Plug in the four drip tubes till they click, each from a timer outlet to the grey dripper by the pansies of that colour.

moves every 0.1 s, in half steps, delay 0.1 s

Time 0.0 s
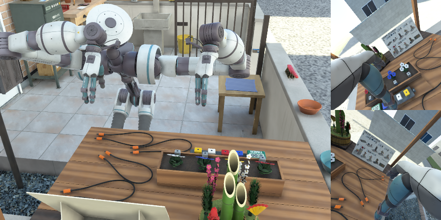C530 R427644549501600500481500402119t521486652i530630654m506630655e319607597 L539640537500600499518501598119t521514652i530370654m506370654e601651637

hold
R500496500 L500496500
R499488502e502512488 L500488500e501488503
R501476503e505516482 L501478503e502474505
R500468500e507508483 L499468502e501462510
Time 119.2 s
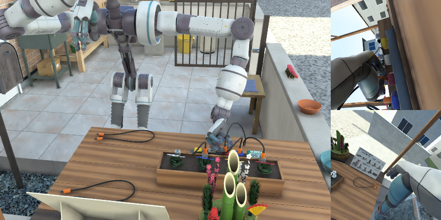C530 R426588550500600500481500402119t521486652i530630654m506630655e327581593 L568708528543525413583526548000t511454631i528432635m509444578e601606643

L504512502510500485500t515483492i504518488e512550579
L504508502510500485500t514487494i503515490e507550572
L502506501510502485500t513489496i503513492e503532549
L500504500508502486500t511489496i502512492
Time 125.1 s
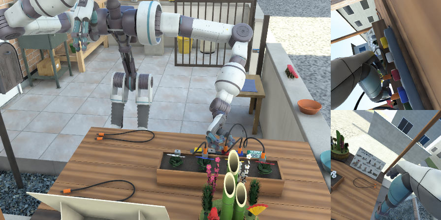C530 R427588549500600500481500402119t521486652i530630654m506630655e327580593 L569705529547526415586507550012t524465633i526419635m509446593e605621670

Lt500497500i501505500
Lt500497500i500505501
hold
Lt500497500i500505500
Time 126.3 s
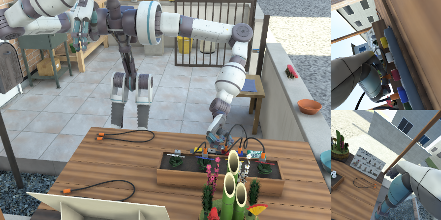C530 R427588549500600500481500402119t521486652i530630654m506630655e327580593 L569705528547526415586507550000t524458632i527430634m509447589e605621670

Lt501488495i502511495m500500496
Lm500500496
Lt502485494i503514493m500500496
Lt504477488i505522486m500499497
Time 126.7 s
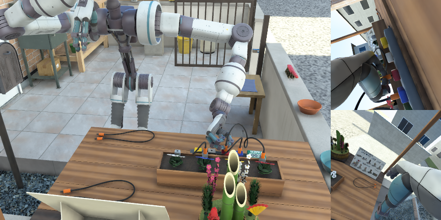C530 R427588549500600500481500402119t521486652i530630654m506630655e327580593 L569705528547526415586507550000t524458633i527430635m509446583e605621670

Lt505473484i505526482
L502506501498500504500t504472483i504528481m500498498
L500508500496500507500t505471483
L500512500496500507500
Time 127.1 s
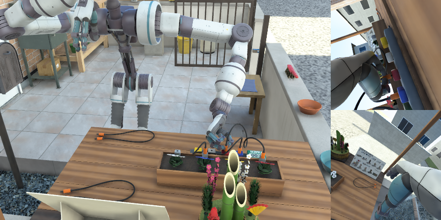C530 R427588549500600500481500402119t521486652i530630654m506630655e327580593 L569705529547526415586509550000t524457633i527430636m509445580e605621670

L501516498496500507500i506528480
L501518498496500507500
L503520499496500507500
L504522500496500507500e499496477
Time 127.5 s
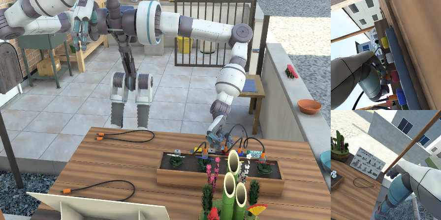C530 R426588550500600500481500402119t521486652i530630654m506630655e327580593 L569705528545526415586515550000t521457633i527430636m509444579e605621668

L504526500496500507500e499492472
L504528500496500507500e498496474
L504528500498500508500e498500478
L506526501500500504500e498506487
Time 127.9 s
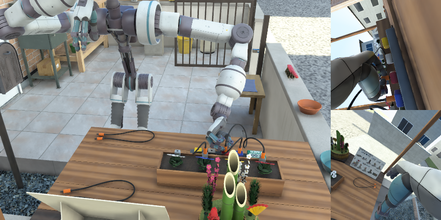C530 R426588550500600499481500402119t521486652i530630654m506630655e327580593 L569707528544525414585521549000t517456632i527431636m509444579e604620664

hold
hold
hold
hold
hold
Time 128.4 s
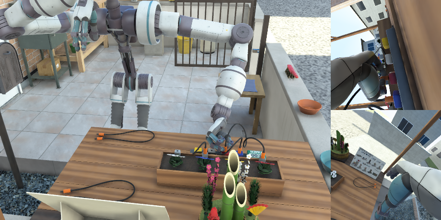C530 R426588550500600500481500402119t521486652i530630654m506630655e327580593 L569707528543525413584524549000t515455632i527431636m509444579e604619662

hold
L506518501
L508516502500500500500
L508514502
L508512502
L510512503500500500500
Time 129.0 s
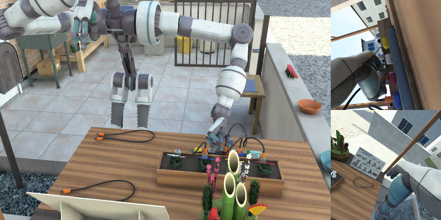C530 R426588550500600500481500402119t521486652i530630654m506630655e327580593 L569707528543525413584524548000t515455632i528431636m509444579e604620663

L509514505
L508516506
L508518506500500500500
L507520508501500503500
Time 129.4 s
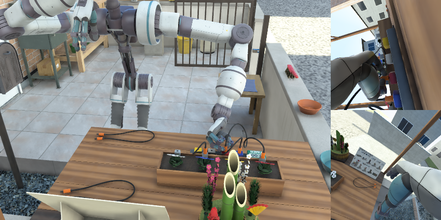C530 R426588550500600500481500402119t521486652i530630654m506630655e327580593 L569707528543525413584525548000t515455632i528431636m509444579e604620664

L507522508
L508524506
L508526506
L506528506500500500500
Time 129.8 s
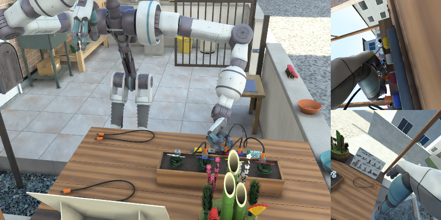C530 R426588550500600500481500402119t521486652i530630654m506630655e327580593 L569707529542525413584526548000t515454632i528430636m509444579e604620664

L507528504
hold
L509528505
hold
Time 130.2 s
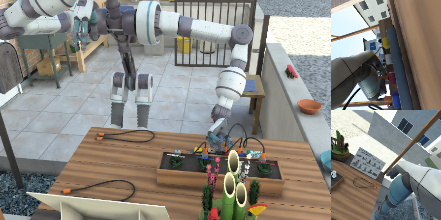C530 R426588550500600499481500402119t521486652i530630654m506630655e327580593 L569707528542524413583527548000t514454632i527430636m509444579e604621663

hold
L511528506
L512528504502500501500
L513528505
L513528505
L513530505
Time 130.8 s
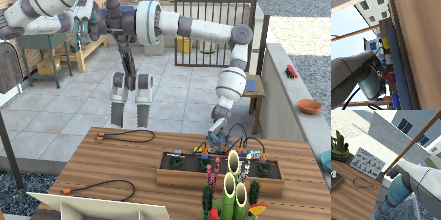C530 R426588550500600499481500402119t521486652i530630654m506630655e327580593 L569708528542524412583528548000t514454632i527430636m509444579e604621663

L514530508502500501500
L513530509
Le498516508
L511524508500498500500
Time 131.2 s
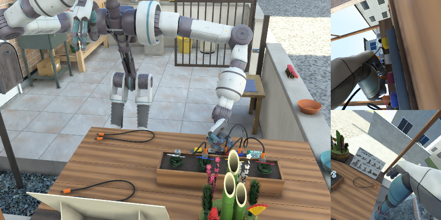C530 R426588550500600500481500402119t521486652i530630654m506630655e327580593 L569709529541525412583529548000t515454632i527430636m509444579e604622663

L510524510
hold
L510526507
L511526506502500501500
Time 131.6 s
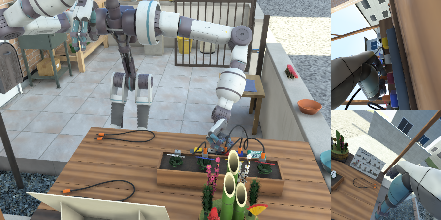C530 R426588550500600500481500402119t521486652i530630654m506630655e327580593 L569709529542524413583530548000t514454632i527430636m509444579e604623664

hold
hold
hold
L511520506506500492500t513478486i506526481m500500499e501486489
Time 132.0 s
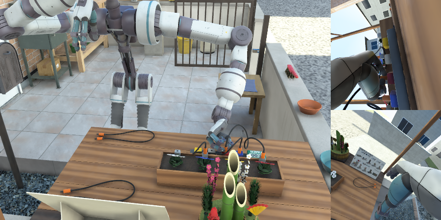C530 R426588550500600500481500402119t521486652i530630654m506630655e327580593 L569709529542524412582531548000t514454632i527430636m509444579e604623664

L509514505511500483500t512481489i504523485e503468481
L507510504513500480500t512485492i504519488e503472490
L507506504512500482500t510488494i503516490
L505500503512500482500t509489494i502515491
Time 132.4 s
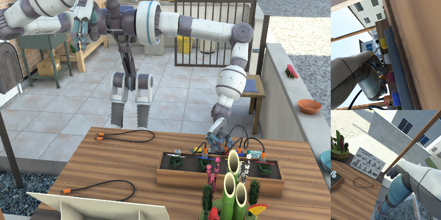C530 R426588549500600500481500402119t521486652i530630654m506630655e327580593 L569708529544526414585519549000t517455632i527430637m509444578e604618662

L504496502509500482500t508490495i503514492
L504496500507500488500t506490495i503514492
Lt504490496
L504500502t503491496i501513493
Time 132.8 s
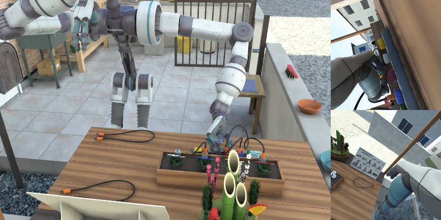C530 R427588549500600500481500402119t521486652i530630654m506630655e328580593 L569707529547526416586507550000t521456633i528429637m509444578e605619666

hold
Lt502491496
Li502512494
Lt501495498i501506497
L504500502t501500500i500501500
Lt500501500i499500500
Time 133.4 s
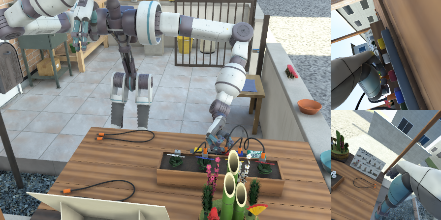C530 R427588549500600500481500402119t521486652i530630654m506630655e327580593 L569707529547526416586507550000t521456633i528429637m509444578e605618666

L503500504i500500499
Lt500501500i500500499
Lt500502500
Lt500505500i500497499m500500501
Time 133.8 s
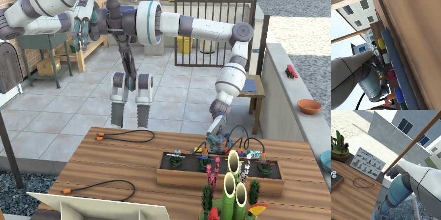C530 R427588549500600500481500402119t521486652i530630654m506630655e327580593 L570707530547526416586507550002t521457633i527426637m509444578e605619667

Lt501508500i499492498m500501506
Lt502511502i499488498m500501507
L499500502499500502500t502511502i498489499m500500507
L490488510495498509500t502511502i499491500m500500507
